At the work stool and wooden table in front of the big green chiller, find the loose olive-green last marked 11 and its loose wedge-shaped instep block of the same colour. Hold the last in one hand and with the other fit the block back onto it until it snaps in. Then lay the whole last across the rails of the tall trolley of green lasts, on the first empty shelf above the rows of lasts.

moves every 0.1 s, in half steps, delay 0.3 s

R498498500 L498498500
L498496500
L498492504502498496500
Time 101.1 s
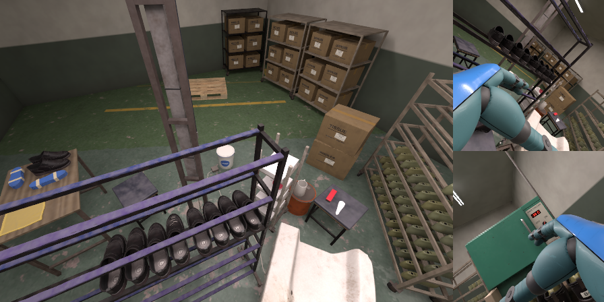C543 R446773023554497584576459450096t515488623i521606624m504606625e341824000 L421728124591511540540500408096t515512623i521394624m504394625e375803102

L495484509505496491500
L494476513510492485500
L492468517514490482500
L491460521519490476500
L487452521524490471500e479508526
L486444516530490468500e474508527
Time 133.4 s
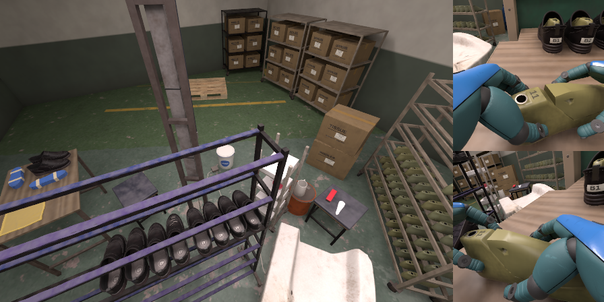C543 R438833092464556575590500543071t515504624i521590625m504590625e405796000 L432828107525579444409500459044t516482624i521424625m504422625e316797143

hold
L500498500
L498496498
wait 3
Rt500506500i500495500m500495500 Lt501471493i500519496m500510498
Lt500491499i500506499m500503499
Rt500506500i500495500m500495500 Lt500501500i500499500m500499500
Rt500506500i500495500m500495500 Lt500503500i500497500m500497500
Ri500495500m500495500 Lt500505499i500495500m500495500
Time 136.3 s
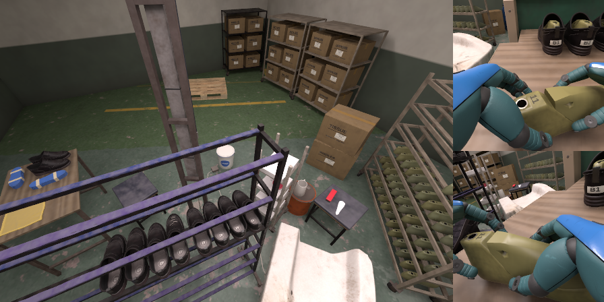C543 R439830092464556575590500543050t514515624i520579625m503582625e405793000 L432825107525579444409500459068t515495624i521412625m504411625e316793143

R498444498e502454500 L498450498e502456500
R496440500e502452500 L498442498e504452502
R496442498e502454500 L498444498e504454502
R498444498e502454500 L498448498e502456500
R498450498e502454500 L498454498e502458500
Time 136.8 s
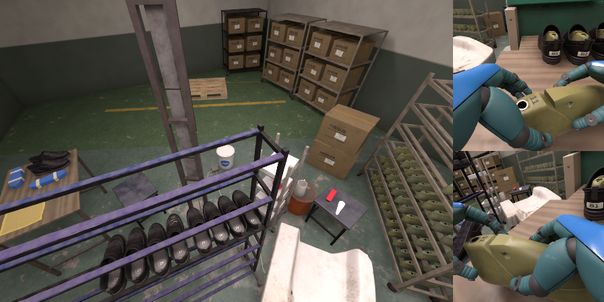C543 R439818092464556575590500543048t513516624i520578625m503581625e405781000 L432813107525579444409500459068t515495624i521412625m504411625e316782143

R498454498e502456500 L498458498e502458500
R498454498t507539487e502456500 L498456498e502458500
R498450498e502456500 L498452498e502458500
R498452498e502456500 L496454498e500460500
R499452496e502458500 L496454498e502460500
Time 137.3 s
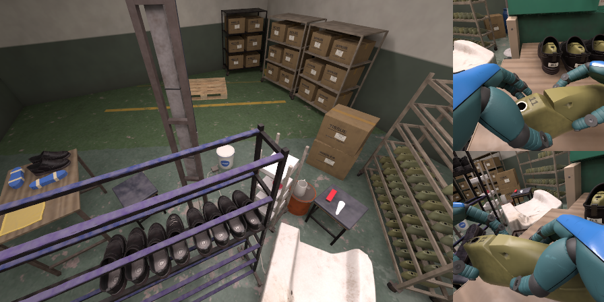C543 R439806092464556575590500543048t513516624i520578625m503581625e405770000 L432801107525579444409500459068t515495624i521412625m504411625e316770144

R499454496e502458500 L498456498e502460500
R498454498e502458500 L498458498e502460498
R498454498e502458502 L498458498e502460498
R496454498e502458500 L496458498e502460498
R496454498e502458500 L499456496e502460500
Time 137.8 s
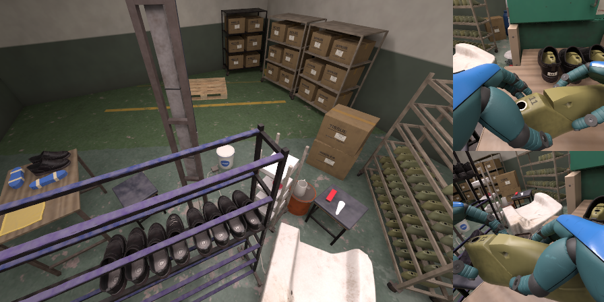C543 R439794092464556575590500543048t514516624i520578625m503581625e405759000 L432790107525579444409500459068t515495624i521412625m504411625e316759144

R499454496e502458500 L499456496e502460500
R499454496e502456500 L498456498e502458500
R499450496e502456500 L496454498e502458500
R498450498e502456500 L496452498e502458500
R498450498e502456502 L498452498e502458500
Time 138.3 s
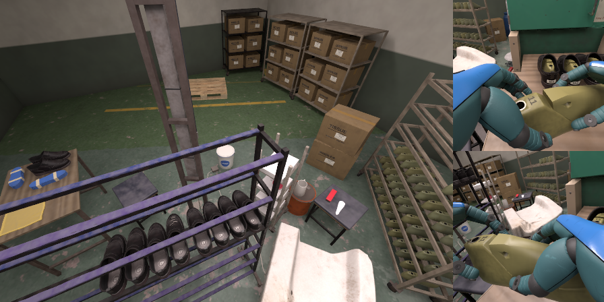C543 R439784092464556575590500543048t514516624i520578625m503581625e405748000 L432779107525579444409500459068t515495624i521412625m504411625e316749144

R496456498e502458502 L498456498e502460498
R496454498e502456500 L498456498e502460498
R499452496e502456500 L496456498e502460500
R499450496e502456500 L496456498e502458500
R498450498e502456500 L496452498e502456500
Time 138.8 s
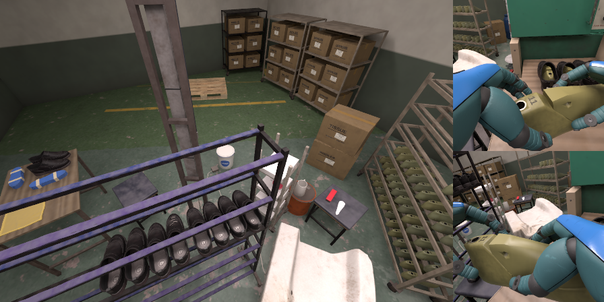C543 R439773092464556575590500543048t514516624i520578625m503581625e405737000 L432768107525579444409500459068t515495624i521412625m504411625e316737143

R496454498e502456502 L498454498e502458500
R496452498e502456500 L499454496e502458500
R497452496e502456500 L499454496e502460500
R499452496e502456500 L496454498e502460500
R499452496t507539487e502456500 L496454498e502460500
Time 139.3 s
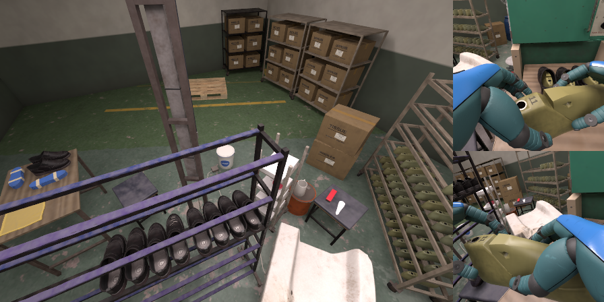C543 R439760092464556575590500543048t514516624i520578625m503581625e405726000 L432756107525579444409500459068t515495624i521412625m504411625e316726144

R498452498e502458502 L496456498e502460500
R496454498e502458502 L499458496e502460500
R497454496e502458502 L499458496e502460498
R499452496e502456500 L498454498e502458500
R499452496e502456500 L496454498e502458500
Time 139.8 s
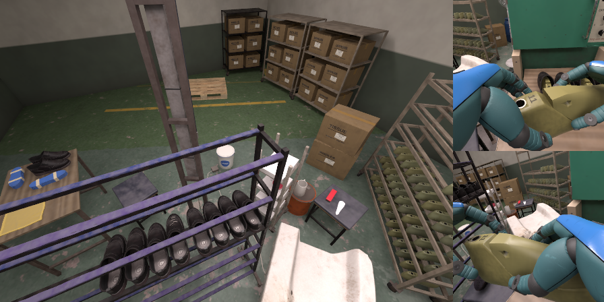C543 R439750092464556575590500543048t516516624i520578625m503581625e405715000 L432746107525579444409500459068t515495624i521412625m504411625e316715144

R496452498e502456502 L496454498e502458500
R496452498e502456502 L496454498e502458498
R496456498e502456502 L496458498e502460498
R499462496e502456502 L497464496e502462498
R497466496e502462502 L499470496e502466498
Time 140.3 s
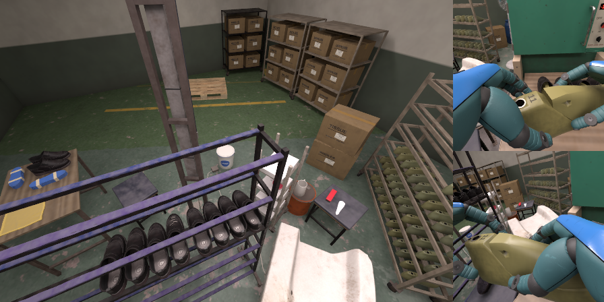C543 R439739092464556575590500543048t516516624i520578625m503581625e405704000 L432735107525579444409500459068t515495624i521412625m504411625e316704143

R497474496e502474502 L498478498e502478498
R497482496e502486502 L498484498e502488500
Rt504539487m501485497e502494502
R498490498 L497492496
hold
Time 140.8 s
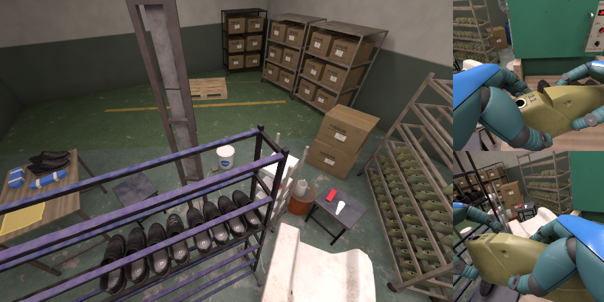C543 R439733092464556575590500543048t516516624i520578625m503581625e405696000 L432729107525579444409500459068t515495624i521412625m504411625e316697143

hold
hold
R497486477 L496486501
R495480457500502498500 L493476505
R492476435502512498500 L491466507
R490474422502522500500 L489456509
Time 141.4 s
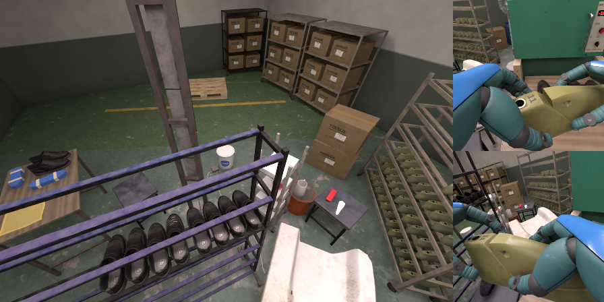C543 R439733092464556575590500543048t515516624i520578625m503581626e405696000 L432728107525579444409500459068t515495624i521412625m504411625e316696143

R488476420502530500500 L489446511498498498500
R487478428502534498500 L487442508497494496500
R488482434502536498500e410556477 L490450501493490493500
R490484436502538500500e409548485 L495462493489486489500
R490484438502536500500 L498474484487484488500
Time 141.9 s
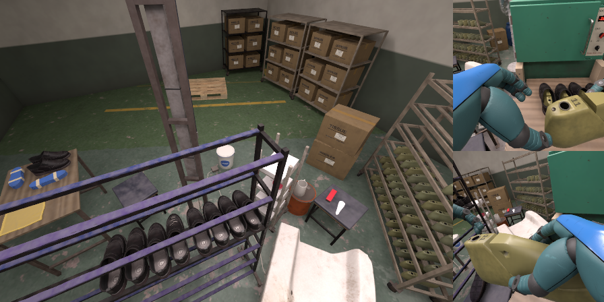C543 R438729075478555580596500527048t515516624i520578625m503581626e388709000 L431718110527578444410500457068t515495624i521412625m504411625e314691147

R490484436502536498500 L499480480489484489500
R490484436502536498500 L501482478489484489500
R488484436502536498500 L501484476489482489500
R488484436502538498500 L501488474489482489500
R488484436502538500500t503539487i501474494m501485496e419518518 L499488474489484489500
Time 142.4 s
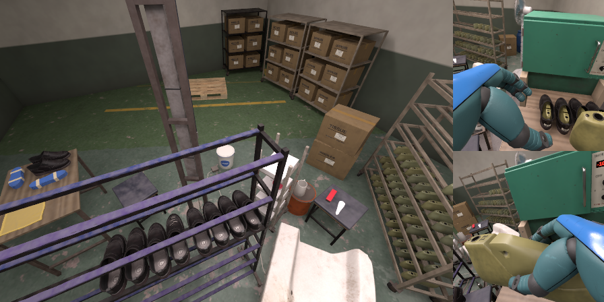C543 R437726058507555584600499493048t515516624i520578625m503581626e363720000 L431710108541570441416504446068t515495624i521412625m504411625e310699140

R488482438502536500500e427512521 L499488476487484488500
R489482440502536498500e430510526 L501488476487484488500
R489484440502536498500e439506523 L501488476489484489500
R487486440502536498500e459500509 L501486476489484489500
R489484440502536498500t507539487m500484496e463498509 L501486476489484489500
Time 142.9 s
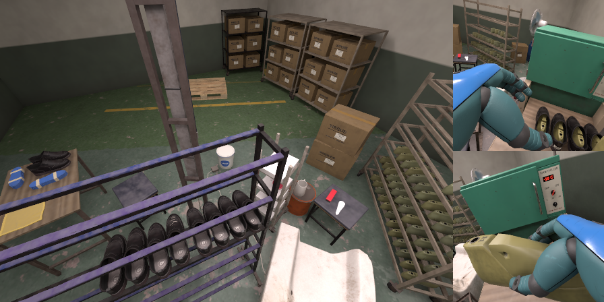C543 R436723040535554577591499460048t513516624i522577625m504581626e341724000 L432707102557558442426505433068t515495624i521412625m504411625e308711126

R489484440502536500500e471498508 L501488474490484487500
R489484442500536500500e483498504 L501490474489484489500
R489484442500536498500e492500497 L501488476489484489500
R491484444502534498500t508539487e499500496 L500488480491486491500
R492486449502532500500e495500505 L500492482493490493500
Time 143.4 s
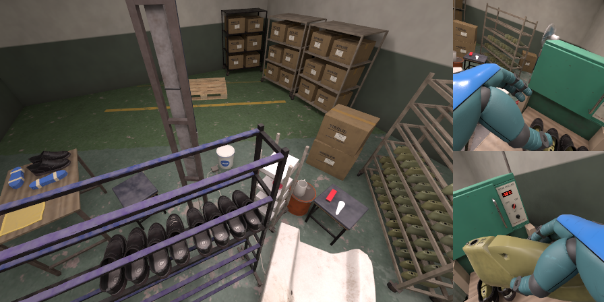C543 R435720023559553562573499431048t513516624i522577625m504582626e332724000 L434705096571545446438505422068t515495624i521412625m504411625e308720108

R493488459500526500500e497500508 L500494488495492493500
R493490473500518500500e502500502 L497494494497494496500
R496492487e504500499
Re502500498
R496496500500500498500
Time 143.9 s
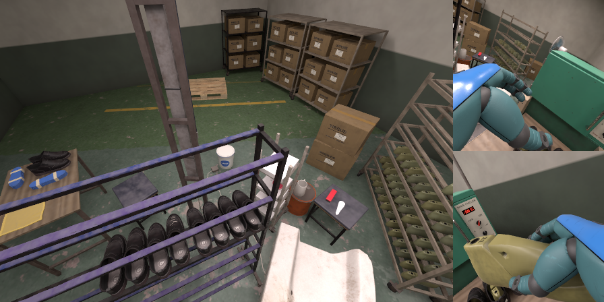C543 R434718010574552543551500414048t515516624i522577625m503581626e331724000 L435703092579536452447504415068t515495624i521412625m504411625e308723095

hold
hold
hold
R496494500
R496492501
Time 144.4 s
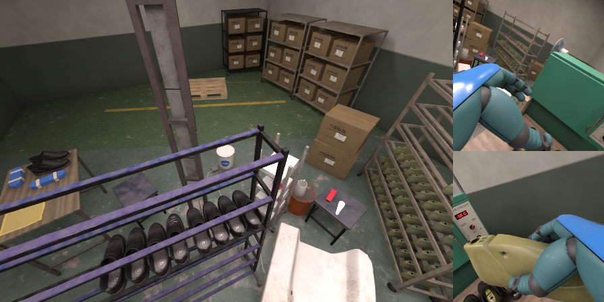C543 R434717009575551542549500413048t515516624i522577625m503581626e330724000 L435702092580536452447503415068t515495624i521412625m504411625e308723095

L496496500
hold
hold
hold
B496503506
B490507516
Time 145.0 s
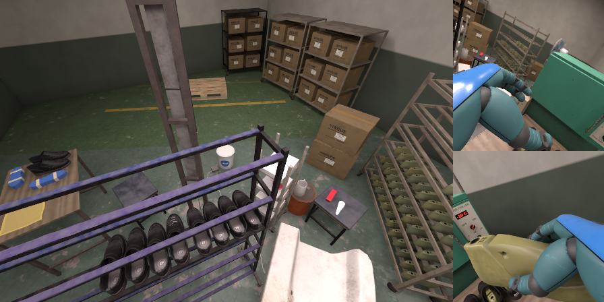C543 R434717009575551542549499413048t515516624i522577625m503581626e331724000 L435702092580536452447503415068t515495624i521412625m504411625e308723095

Rt507539487i498474493m501484496 L492496503 B482512527
B475517538
B468521548
B462524556
B458526563
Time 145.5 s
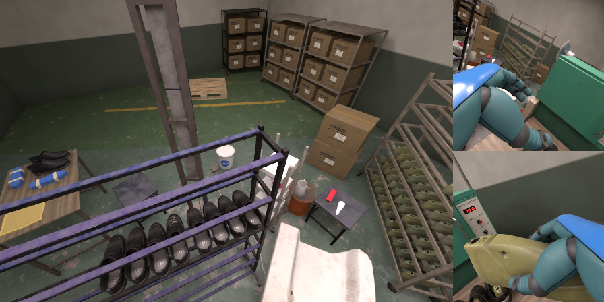C543 R428718020571552548555500417048t516516624i521577625m503581626e328724000 L422703103583537458454504411068t515495624i521412625m504411625e294723098

B453528570
B450530575
B448531578
B448531578
B448531577
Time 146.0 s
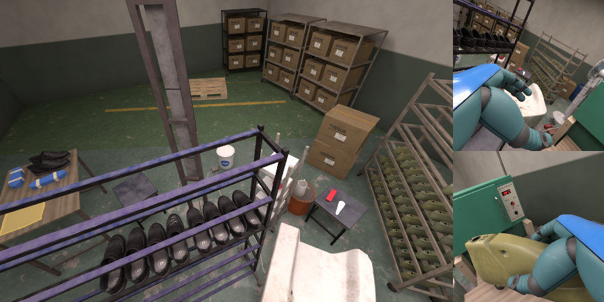C543 R397717059558552563574500433048t517516624i521577625m503580626e316724000 L371703138591536480477503403068t515495624i521412625m504411625e249723099

B451530574
B454529570
B457527564
B461524558
Rt504540487 B467520550
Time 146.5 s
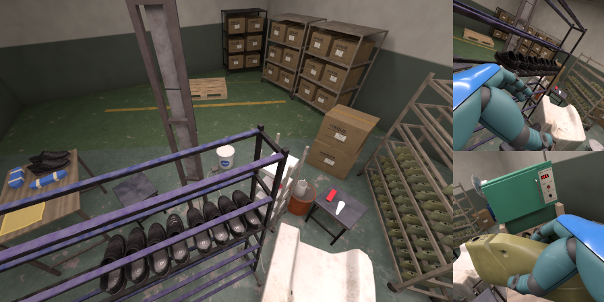C543 R352717090538551577590499457048t517516624i521577625m503580625e298724000 L304702159593536506506503400068t515495624i521412625m504411625e200723087

B474517540
B482513528
B489508517
B496503508
B500503507
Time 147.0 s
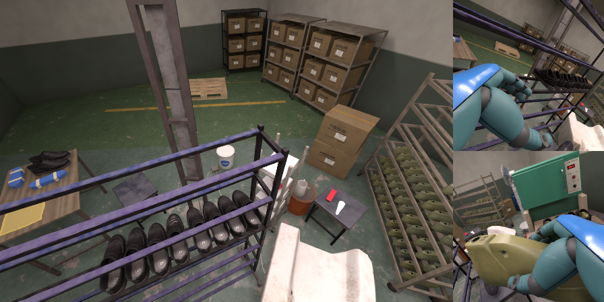C543 R321717102524551583596499473048t516516624i521577625m503580626e287724000 L262702161591536522523503403068t515495624i521412625m504411625e172723073

B502506513
B502511524
B502516534
Rt503539487 B502521542
B503525550
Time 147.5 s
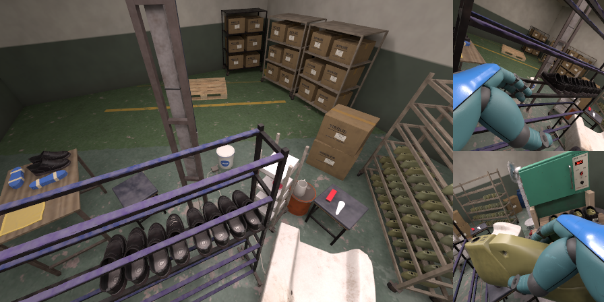C543 R317718107519551584598500478048t516516624i521577625m503581626e285724000 L255702164589537527528504404068t515495624i521412625m504411625e167723072

B503527558
B503530565
B503533571
B503535575
B503536578
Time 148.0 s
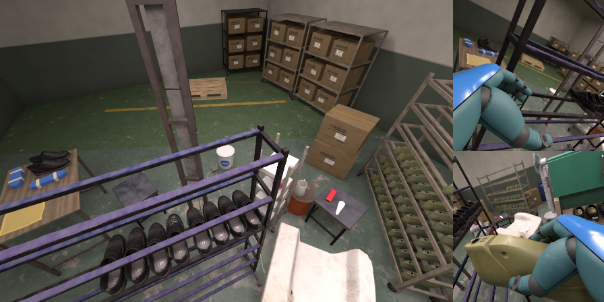C543 R286717133502551586600500498048t514516624i521577625m503581626e279724017 L214703175582536544546503412068t515495624i521412625m504411625e147723067

B503537579
B503537580
B503537579
B503536578
B503535576
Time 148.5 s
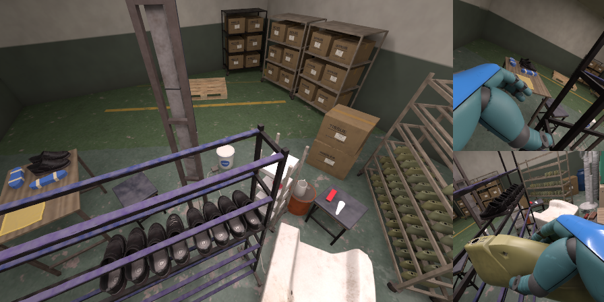C543 R236717157477551583596500527048t514516624i521577625m503581626e263724044 L155702177565536566570503429068t515495624i521412625m504411625e122723054

B503534572
B503531566
B503528561
Rt506539487i499475494 B503525553
B502521545
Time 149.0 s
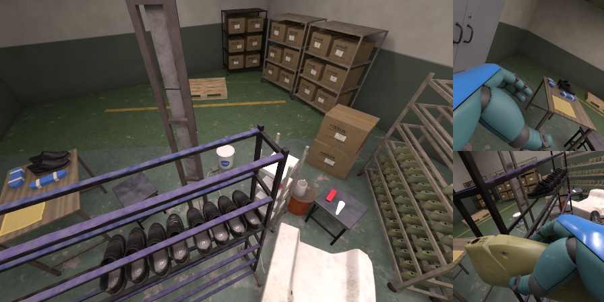C543 R183717165455552573585499553048t514516624i521577625m503581626e241724064 L100702161545536582587503451068t515495624i521412625m504411625e103723035

B502517536
B502513528
B501508518
B500503508
hold
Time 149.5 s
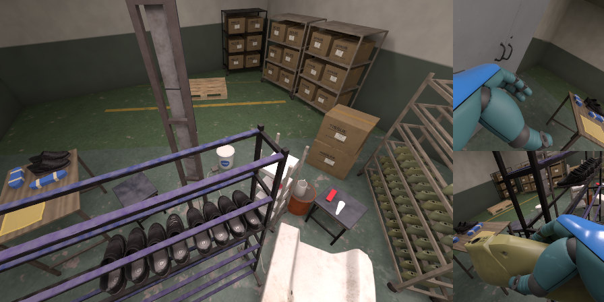C543 R153717163444551565575499566048t515516624i521577625m503581626e226724073 L071702146531536588594503466068t515495624i521412625m504411625e095723022

hold
hold
hold
hold
hold
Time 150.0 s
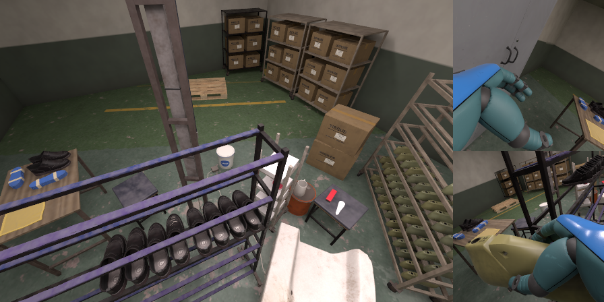C543 R151717163443551564574500567048t515516624i521577625m503581626e225724073 L070702145529536588594504467068t515495624i521412625m504411625e095723021

B504500500
B512500500
B522500500
B531501500
B540501500
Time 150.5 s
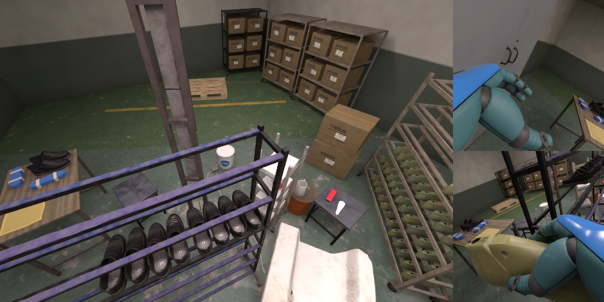C543 R150717163443551564574499567048t515516624i521577625m503581625e224724075 L069702146529536589594504467068t515495624i521412625m504411625e094723022

B548501499
B556501499
B560502500
B565502500
L500498500 B566502499
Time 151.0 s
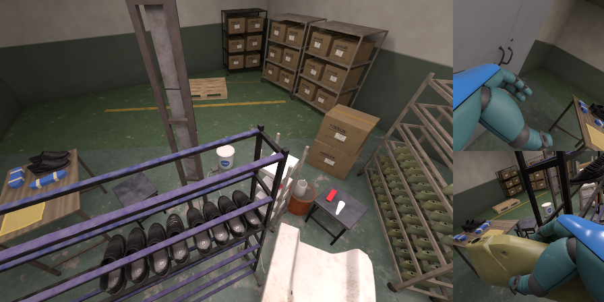C543 R141717185443551564575499567048t515516624i521577625m503581626e215724096 L059702167530536588594504467068t515495624i521412625m504411625e084723043

B567502499
B567502500
B566502500
B562502499
B559502499
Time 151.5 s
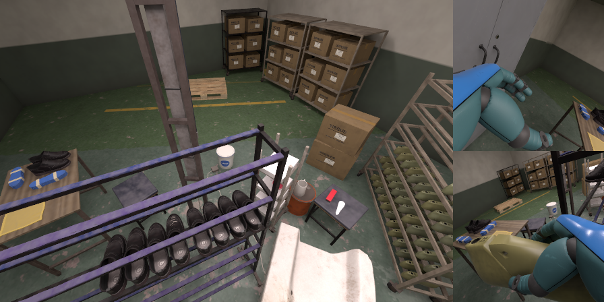C543 R125717219443551564575499567048t515516624i521577625m503581626e199724129 L044702201530536588594503467068t515495624i521412625m504411625e069723077

B552501500
B545501500
B536501500
B528501500
R505492491 B517500500
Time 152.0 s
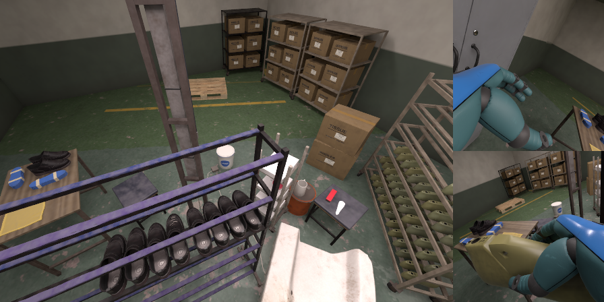C543 R113718247443552564575500566048t515516624i521577625m503581626e187724156 L031703230530536588594503467068t515495624i521412625m504411625e056723104

B509500499
B504500500
B505500501
B511500501
B517501501
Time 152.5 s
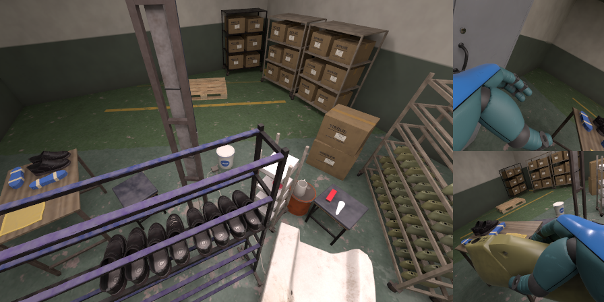C543 R110717254443551564575500566048t515516624i521577625m503581625e183724164 L028702237530536588594503467068t515495624i521412625m504411625e053723112

B522501502
B528501502
B533501502
B537501503
B542501504
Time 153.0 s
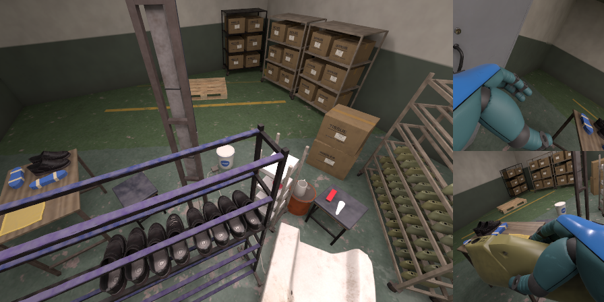C543 R104717265443551564574499567048t515516624i521577625m503581625e179724174 L023702247529536589594503467068t515495624i521412625m504411625e048723121

B546502504
B549502504
B554502504
B557502504
B561502505
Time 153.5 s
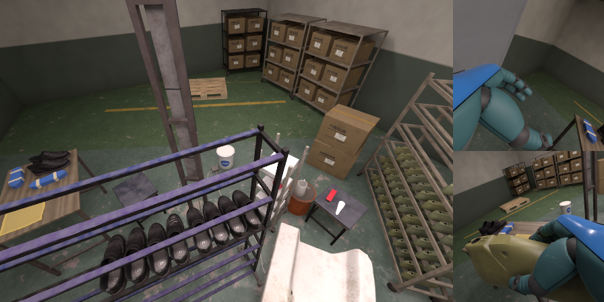C543 R093717284442551563574500568048t515516624i521577625m503581625e168724196 L012702265528536589595504469068t515495624i521412625m504411625e039723142

B564502505
B567502505
B568503506
B570503506
B571503506
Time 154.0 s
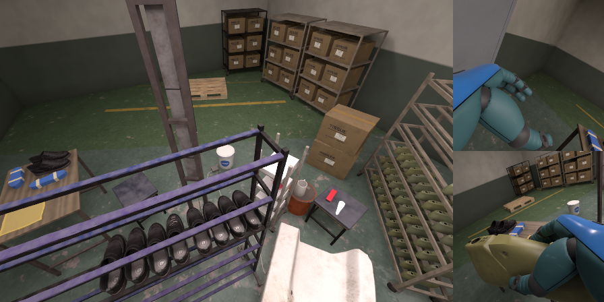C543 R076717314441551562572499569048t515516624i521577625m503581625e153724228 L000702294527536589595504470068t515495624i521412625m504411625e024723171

B573502506
B573502506
B574503506
B574503506
B574503506
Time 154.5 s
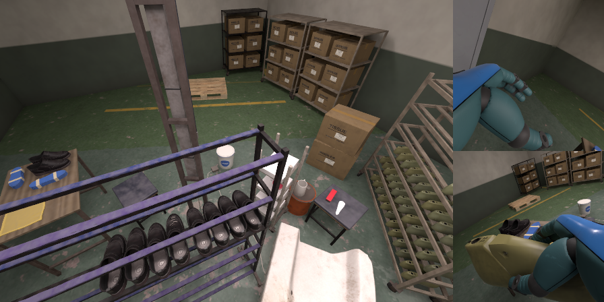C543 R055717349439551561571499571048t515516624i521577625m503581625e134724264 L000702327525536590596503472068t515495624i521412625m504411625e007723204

B573502506
Rt504539487m502484496 B572503505
B570503505
B569503506
B565502506
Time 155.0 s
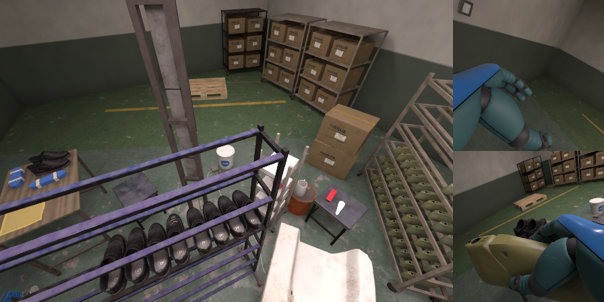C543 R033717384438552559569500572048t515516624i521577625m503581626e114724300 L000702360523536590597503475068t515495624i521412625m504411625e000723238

B564502505
B561502505
B557502504
B553502504
B549501504
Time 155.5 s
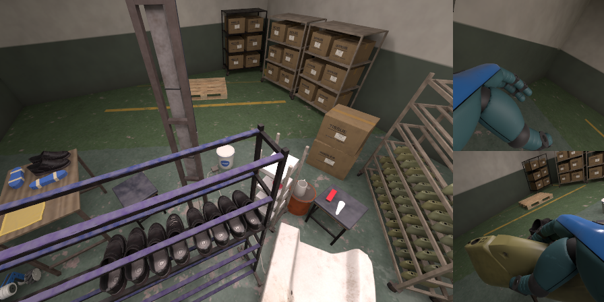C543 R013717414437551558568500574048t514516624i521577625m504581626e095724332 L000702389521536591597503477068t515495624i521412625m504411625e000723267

B545501504
B542501503
B537502503
B532501503
B527501502
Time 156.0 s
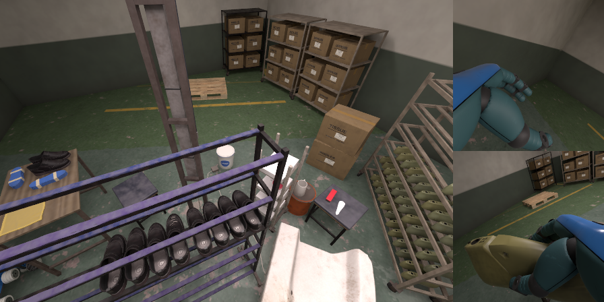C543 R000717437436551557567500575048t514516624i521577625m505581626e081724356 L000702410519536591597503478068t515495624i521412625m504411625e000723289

Rt506539487 B522501502
B516501501
B511500501
B505500501
B502500500
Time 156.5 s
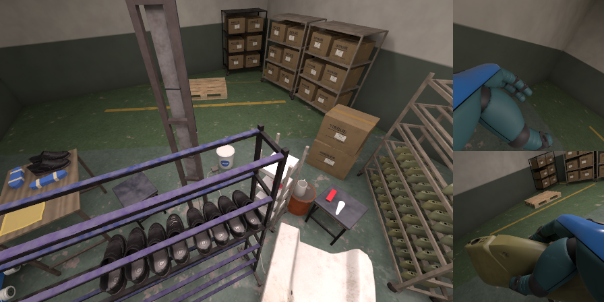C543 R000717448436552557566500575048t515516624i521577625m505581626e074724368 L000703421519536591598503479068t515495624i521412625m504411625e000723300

B505500500
B510500501
B515501501
B521501501
B527501502
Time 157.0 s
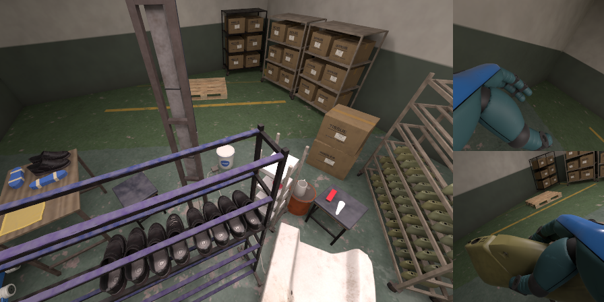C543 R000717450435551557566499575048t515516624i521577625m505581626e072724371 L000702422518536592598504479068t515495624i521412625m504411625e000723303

B531501502
B536501502
B541501503
Rt507540487m500485496 B545501504
B548502503
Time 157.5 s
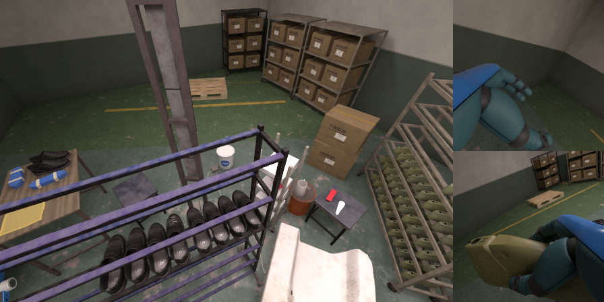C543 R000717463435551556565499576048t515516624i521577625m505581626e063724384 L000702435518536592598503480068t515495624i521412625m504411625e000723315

B553502503
B558502504
B559502505
B563502505
B565502504
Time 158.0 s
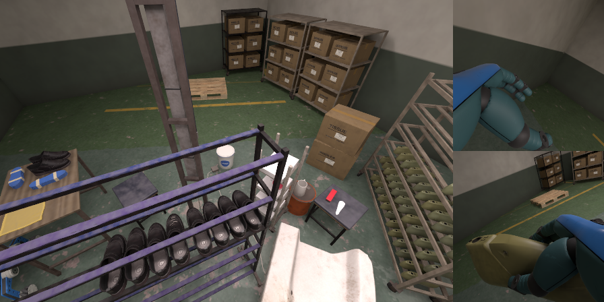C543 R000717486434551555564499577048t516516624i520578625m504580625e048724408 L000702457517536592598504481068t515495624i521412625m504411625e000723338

B567502504
B569503505
B573503505
Rt504539487 B572503505
B574502505
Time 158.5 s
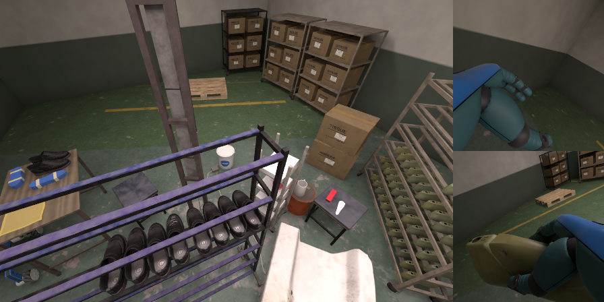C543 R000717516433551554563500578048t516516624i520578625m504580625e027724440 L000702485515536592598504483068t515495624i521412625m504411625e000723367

B574502505
B574503505
B574503505
B572503505
B571502505
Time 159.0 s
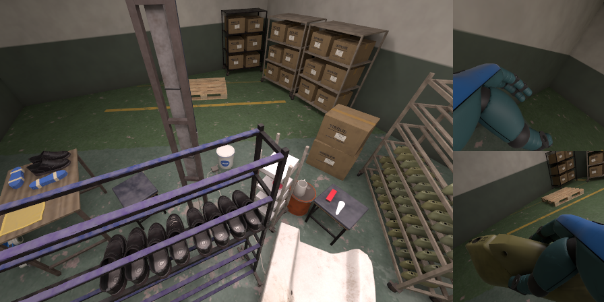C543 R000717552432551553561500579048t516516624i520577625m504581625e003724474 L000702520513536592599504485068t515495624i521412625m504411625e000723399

B570502505
B569502505
B566503505
B564503505
B561502504
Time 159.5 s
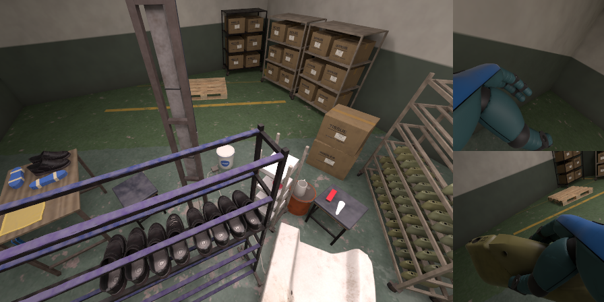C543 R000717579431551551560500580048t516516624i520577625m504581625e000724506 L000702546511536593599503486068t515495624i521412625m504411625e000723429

B558502504
B554502504
B550502503
B546501503
B541501503
